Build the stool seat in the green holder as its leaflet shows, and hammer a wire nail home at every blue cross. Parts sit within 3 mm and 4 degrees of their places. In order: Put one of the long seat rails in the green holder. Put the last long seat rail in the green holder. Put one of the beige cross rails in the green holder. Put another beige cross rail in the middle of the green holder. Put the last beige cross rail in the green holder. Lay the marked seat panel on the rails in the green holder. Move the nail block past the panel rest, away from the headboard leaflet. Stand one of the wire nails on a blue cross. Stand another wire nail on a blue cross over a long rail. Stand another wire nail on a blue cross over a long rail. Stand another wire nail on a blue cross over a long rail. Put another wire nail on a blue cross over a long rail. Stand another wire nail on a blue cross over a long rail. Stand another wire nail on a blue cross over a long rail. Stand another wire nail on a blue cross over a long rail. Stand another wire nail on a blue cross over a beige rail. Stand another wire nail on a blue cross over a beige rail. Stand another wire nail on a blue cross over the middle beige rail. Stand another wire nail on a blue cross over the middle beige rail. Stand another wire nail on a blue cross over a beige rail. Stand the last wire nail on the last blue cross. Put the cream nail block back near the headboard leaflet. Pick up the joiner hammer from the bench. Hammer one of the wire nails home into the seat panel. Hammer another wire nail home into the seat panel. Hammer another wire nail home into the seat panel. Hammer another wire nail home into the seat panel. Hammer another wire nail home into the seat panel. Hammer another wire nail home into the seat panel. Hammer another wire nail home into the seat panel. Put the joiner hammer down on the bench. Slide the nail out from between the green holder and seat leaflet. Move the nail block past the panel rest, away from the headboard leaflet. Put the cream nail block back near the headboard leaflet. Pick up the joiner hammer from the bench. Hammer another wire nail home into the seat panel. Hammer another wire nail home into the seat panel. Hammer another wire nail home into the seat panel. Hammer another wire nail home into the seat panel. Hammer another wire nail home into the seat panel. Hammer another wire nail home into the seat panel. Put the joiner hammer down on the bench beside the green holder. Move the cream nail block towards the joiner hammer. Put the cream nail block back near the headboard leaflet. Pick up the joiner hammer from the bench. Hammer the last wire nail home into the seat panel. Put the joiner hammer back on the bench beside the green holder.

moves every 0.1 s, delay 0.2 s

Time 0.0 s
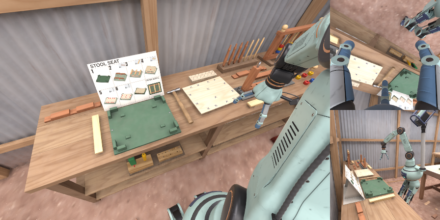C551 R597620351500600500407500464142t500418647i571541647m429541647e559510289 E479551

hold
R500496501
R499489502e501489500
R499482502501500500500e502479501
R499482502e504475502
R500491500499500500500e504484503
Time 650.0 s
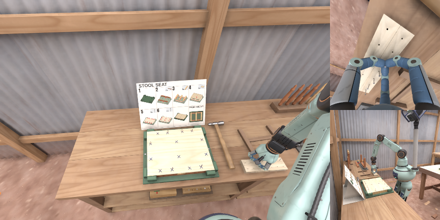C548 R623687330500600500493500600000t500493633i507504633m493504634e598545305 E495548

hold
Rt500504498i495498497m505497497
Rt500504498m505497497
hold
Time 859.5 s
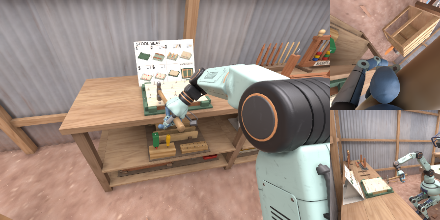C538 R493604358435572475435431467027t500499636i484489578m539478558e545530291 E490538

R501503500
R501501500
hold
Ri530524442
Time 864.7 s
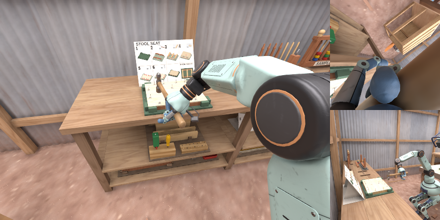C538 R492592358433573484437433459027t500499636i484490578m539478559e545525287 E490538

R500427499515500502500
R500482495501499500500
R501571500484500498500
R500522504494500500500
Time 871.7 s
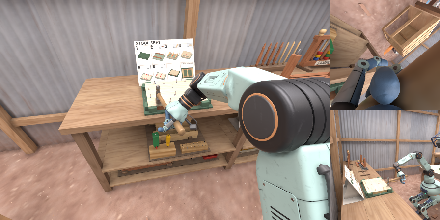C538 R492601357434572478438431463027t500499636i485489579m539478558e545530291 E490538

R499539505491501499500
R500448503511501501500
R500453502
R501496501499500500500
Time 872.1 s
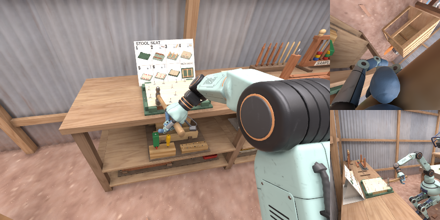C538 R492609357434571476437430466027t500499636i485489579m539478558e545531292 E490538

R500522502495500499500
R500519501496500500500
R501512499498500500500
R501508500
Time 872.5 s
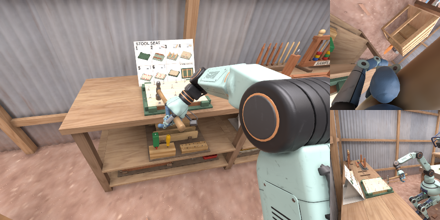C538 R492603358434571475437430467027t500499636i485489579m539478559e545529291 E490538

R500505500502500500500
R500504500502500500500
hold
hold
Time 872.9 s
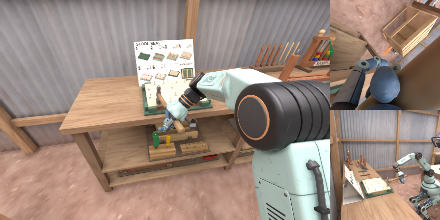C538 R492607358434570473437429469027t500499636i485489579m539478559e544532294 E490538

hold
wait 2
R500458499510501500500
R500434498517501501500
R501506497502500499500
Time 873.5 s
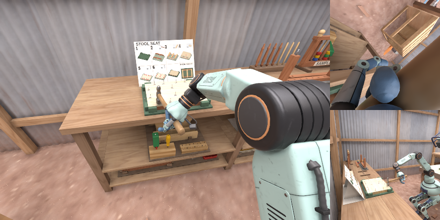C538 R492606357434571475437430468027t500499636i485489579m539478558e545532293 E490538

R502585501485500498500
R500524504496500500500
R500428499516500501500
R499481496501500500500
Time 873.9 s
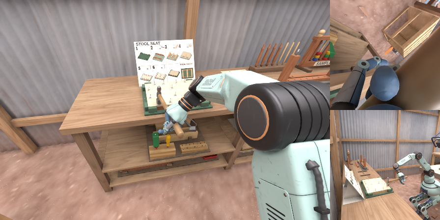C538 R492610357435571474436430468027t500499636i485490578m539477560e544532294 E490538

R501571500484500498500
R500522505495500500500
R500426500515500502500
R500482495500500500500
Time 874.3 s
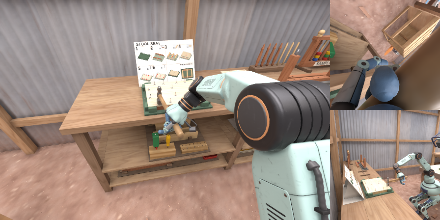C538 R492611357434572476436430467027t500499636i484490578m539477560e544532292 E490538

R501572500484500497500
R499523504495500499500
R499428500515500502500
R500481496501500500500
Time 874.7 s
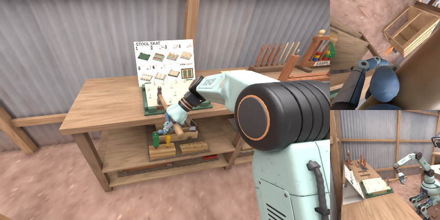C538 R492611357435572476436431467027t500499636i484490578m539477560e544532292 E490538

R502571500484500498500m442529461
R499521504495500500500
R500426500515500501500
R500481496500499500500
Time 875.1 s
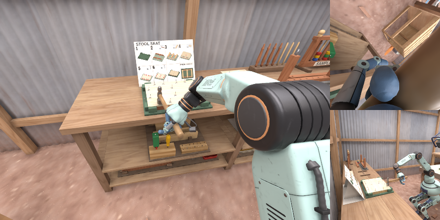C538 R492612358434571476436430467027t500499636i484490578m539477560e544532292 E490538

R501572500484500498500
R499522504495500500500
R500427499515500502500
R500483496500500500500
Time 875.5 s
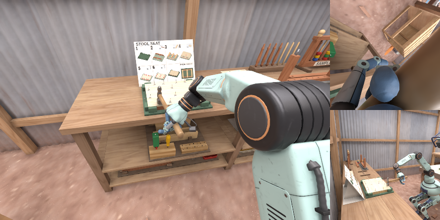C538 R492611358434572477436431467027t500499636i484490578m539477560e544532292 E490538

R501573500484500497500
R499521504495499499500
R500427499515500502500
R500482496500500500500
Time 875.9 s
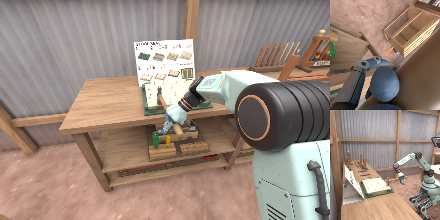C538 R492611358434572477436431467027t500499636i484490578m539477560e544532292 E490538

R501571500484500498500
R499522504495500500500m441528461
R500427500515500502500
R500481496500499500500
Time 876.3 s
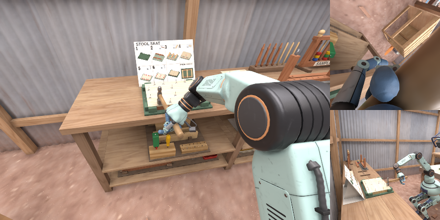C538 R492612358434571476436430467027t500499636i484490578m539477560e544532292 E490538

R501572500484500497500
R499522504495500499500
R500426499515500502500
R500482496500500500500
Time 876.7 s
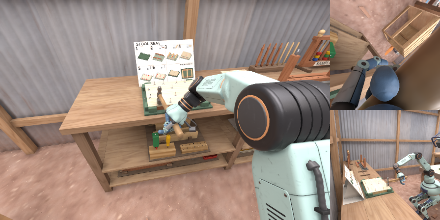C538 R492611357435572475436430468027t500499636i484490578m538478559e544532294 E490538

R501574501484500498500
R499538505492500499500
R500445501511500501500
R499451498
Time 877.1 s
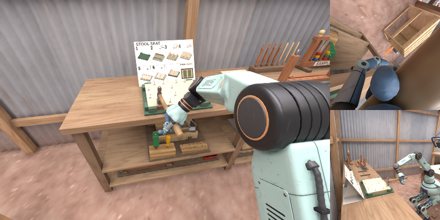C538 R492611358435571475436430468027t500499636i484490578m539478560e544532294 E490538

R500497502498499500500i530524442
R500522503494500499500
R501520500496500499500
R501512499499500500500
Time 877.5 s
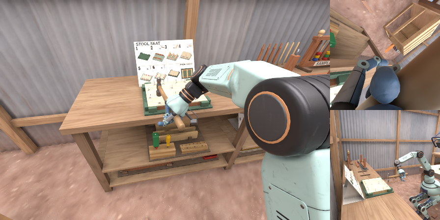C538 R492599358434573480436432463027t500499636i484490578m539478558e545527289 E490538

R501508500
R501505500501500500500
R501504500
Rm441529461
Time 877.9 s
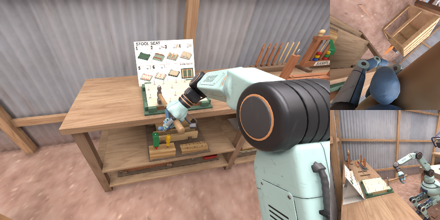C538 R492607358434571476436430468027t500499636i484490579m539478558e545531292 E490538

hold
hold
R500500500
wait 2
R499458499510499501500
R499433497517499503500
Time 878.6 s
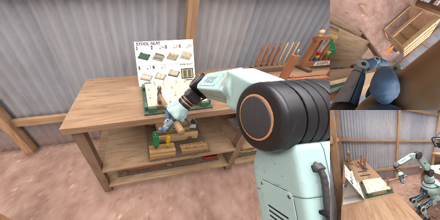C538 R492607358434572476436431467027t500499636i484490579m539478558e545531293 E490538

R500505496502500501500i530525441m442529461
R501584500484500499500
R499522504496500500500
R500427501517500501500
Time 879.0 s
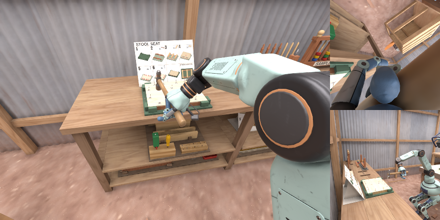C537 R492597358433572483438433460027t500499636i484489579m538478558e545526289 E490538

R502482499502501500500
R502572500484501498500
R499522504495500500500
R499426501516500502500
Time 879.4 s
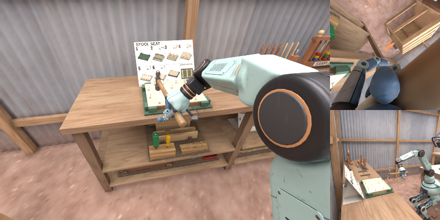C537 R492598358433572483438433459027t500499636i485489579m538478558e545526289 E490538

R501481499502501500500
R502570500485501498500i530525441
R499521504495500500500
R500427501516500502500
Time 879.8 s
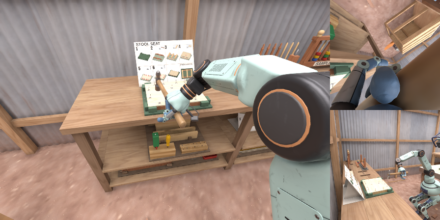C537 R492598358433572483438433459027t500499636i485489579m538478558e545526289 E490538

R501480499502501500500
R501571500484501498500
R499520504495500500500
R500426500516500501500
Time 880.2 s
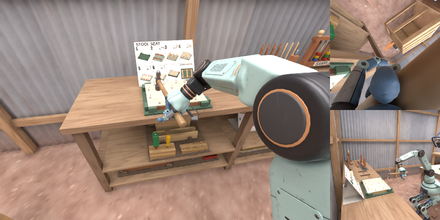C537 R492598359433572483438433459027t500499636i485489579m538478558e545526289 E490538

R502480497502501500500
R501570500485501498500i530524441
R499522505495500500500
R499426501516500502500
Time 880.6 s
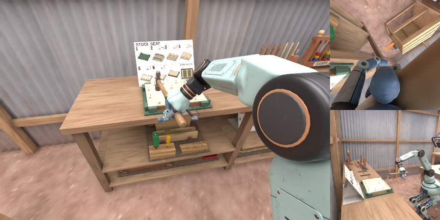C537 R492598358433572483438433459027t500499636i485489579m538478558e545526289 E490538

R502480498502501500500
R502573500485501498500m442530461
R499538505492500499500
R499445504512500501500
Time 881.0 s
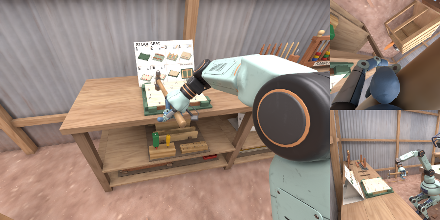C537 R492597359433572483438433459027t500499636i485489579m538478558e545526289 E490538

hold
R501496501500501500500
R500522502495501500500
R500520501496500500500
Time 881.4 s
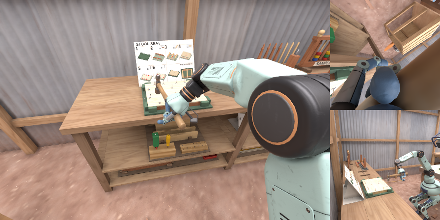C538 R492597359433572483438433459027t500499636i485489579m538478558e545526288 E490538

R501512500499500500500
R501507500500500500500
R501505500
R500504500502500499500
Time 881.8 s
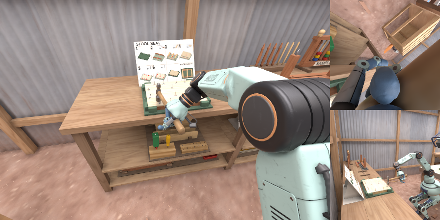C538 R492605358433571477438430465027t500499636i485489579m538478558e545530292 E490538

R500502500
hold
Ri531523441
hold
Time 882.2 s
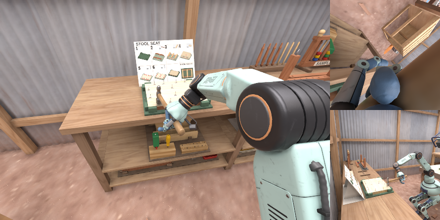C538 R492608358434571476437430466027t500499636i485489579m538478558e545531293 E490538

hold
hold
R500501500
R500503500503500500500
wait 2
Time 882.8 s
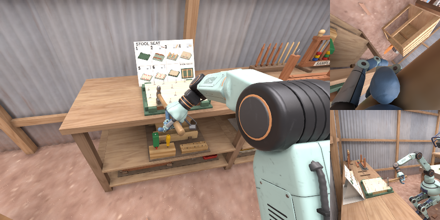C538 R492608358434571476437430466027t500499636i484489579m538478558e545531293 E490538

hold
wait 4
R501455498509500500500
R501429496513501500500
R502502495500501498500
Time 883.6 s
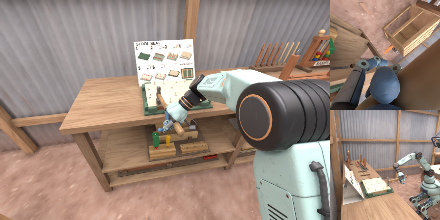C538 R492607358434571477437430465027t500499636i484489579m538478558e545531293 E490538

R501584500484500497500
R499524504496499500500
R500428502517500502500
R501482499501501500500
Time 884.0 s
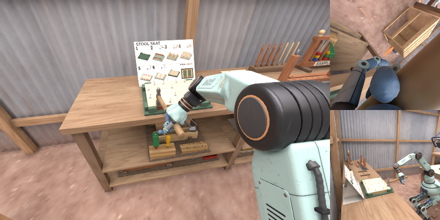C538 R492612357435572475436430466027t500499636i485490579m539477559e544532293 E490538

R501572500484501498500i531523441
R499522504495500500500
R500428501516501502500
R502481499501501500500
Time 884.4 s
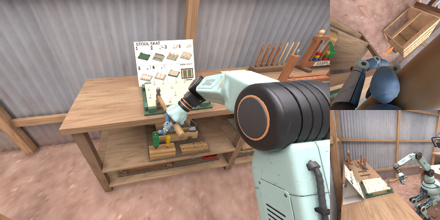C538 R492612357435572475437431466027t500499636i485490579m539478559e544532293 E490538

R502570500484501498500
R499521504495500500500
R499426501516501501500
R501482500500501500500i530524441
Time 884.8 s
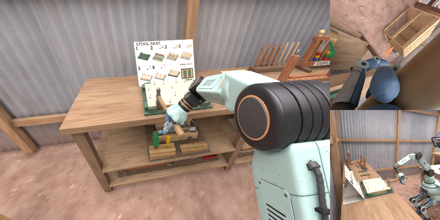C538 R492612357435572476436431466027t500499636i485490579m539478559e544532293 E490538

R502570500484501498500
R499523504495500500500
R499427501516500502500
R501482499501501500500
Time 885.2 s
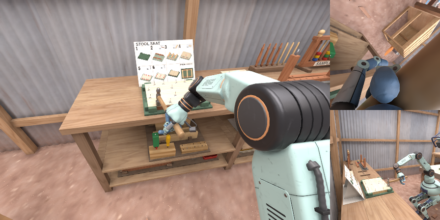C538 R492612357435572476436431466027t500499636i485490579m539477559e544532293 E490538

R502569500484501498500
R500520503495501500500
R500428501516501502500
R501481499501501500500
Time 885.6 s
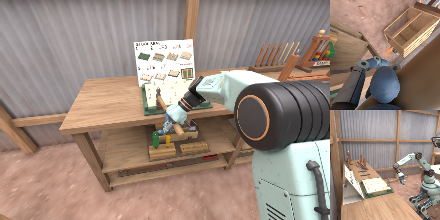C538 R492612357435572475436431466027t500499636i485490579m539477559e544532293 E490538

R501573500483501498500
R499538505491500499500
R500446504512500501500
R500451504i530524441
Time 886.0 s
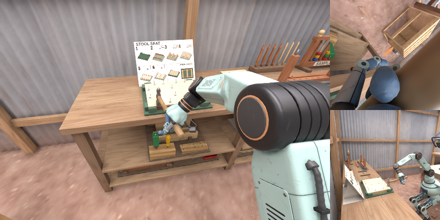C538 R492613357435572476436431466027t500499636i485490578m539477560e544532293 E490538

R501495502499501500500
R500521502495501500500
R500519500496500500500
R501512499
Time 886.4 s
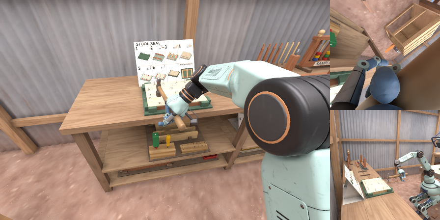C538 R492600359435573481436433462027t500499636i485489579m539478558e545527289 E490538

R500507500501500500500
R500505500501500500500
R500504500
R501502500
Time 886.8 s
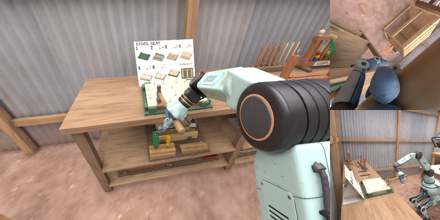C538 R492607358434572476436430467027t500499636i485489579m539478558e545531292 E490538

Ri531523441
hold
hold
hold
R500501500
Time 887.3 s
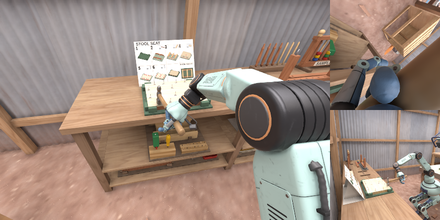C538 R492608358434571475436430467027t500499636i485489579m538478559e545531293 E490538

R500503500
hold
Rm442529461
hold
hold
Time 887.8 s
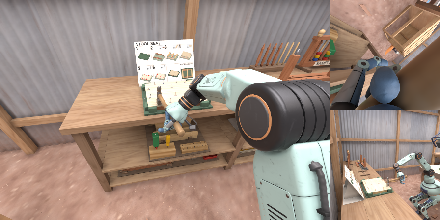C538 R492609358434572476436431466027t500499636i484489579m538478559e544531293 E490538

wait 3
R500490500
R501479500
R503468501501501499500
R507464502
R519474505503504500500
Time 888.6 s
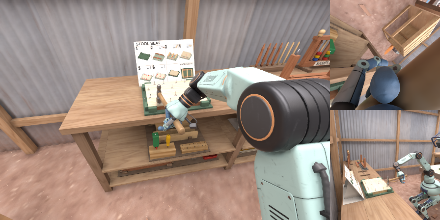C538 R492605358434572476436430467027t500499636i485490579m539478559e545530292 E490538

R529489507503506500500
R524503506502505500500m442530461
R511512503
R503515501
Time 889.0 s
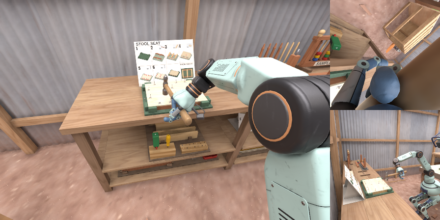C538 R500595360434572480434431471027t500499636i485490579m538478559e548527289 E490538

R501511500
R500509500
R500508500
R500504500503500499500
